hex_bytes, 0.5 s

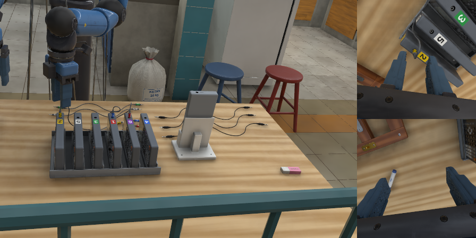R -416 441 878, 0 100 0, 100 0 10, 94. L -254 534 987, 0 100 0, 69 0 -72, 34. Camera 685, 7 48 87, 99 -14 0

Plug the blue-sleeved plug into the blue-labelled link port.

800801800800800800000BD4A377538017F97FFA23
